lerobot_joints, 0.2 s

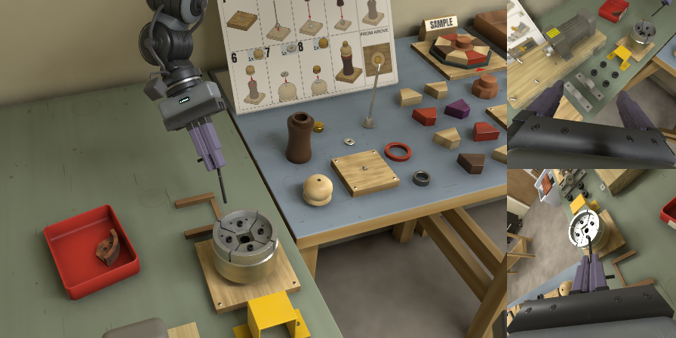R joints 100 72 -125 87 -39 44 -106, 486 -383 147, 13 70 -70, 71 -56 -43, 5. L joints 100 39 -117 91 -26 18 -107, 611 88 214, 25 -65 -72, -96 -25 -11, 94. Torso joints 658. Base. Camera 877 140 705, -50 -55 -66, -74 67 0
{"right_j1.pos": 99.8, "right_j2.pos": 72.1, "right_j3.pos": -125.3, "right_j4.pos": 87.3, "right_j5.pos": -39.0, "right_j6.pos": 43.7, "right_j7.pos": -106.4, "right_grip.pos": 5, "left_j1.pos": 99.6, "left_j2.pos": 39.3, "left_j3.pos": -116.5, "left_j4.pos": 90.6, "left_j5.pos": -25.5, "left_j6.pos": 17.9, "left_j7.pos": -107.1, "left_grip.pos": 100, "t1.pos": 658.5, "forward.pos": 0.0, "left.pos": 0.0, "turn_left.pos": 0.0}

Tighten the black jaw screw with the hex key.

{"right_j1.pos": 103.3, "right_j2.pos": 64.3, "right_j3.pos": -123.4, "right_j4.pos": 86.3, "right_j5.pos": -52.8, "right_j6.pos": 41.9, "right_j7.pos": -90.0, "right_grip.pos": 0, "left_j1.pos": 99.7, "left_j2.pos": 39.3, "left_j3.pos": -116.5, "left_j4.pos": 90.6, "left_j5.pos": -25.6, "left_j6.pos": 17.9, "left_j7.pos": -107.1, "left_grip.pos": 100, "t1.pos": 658.5, "forward.pos": 0.0, "left.pos": 0.0, "turn_left.pos": 0.0}
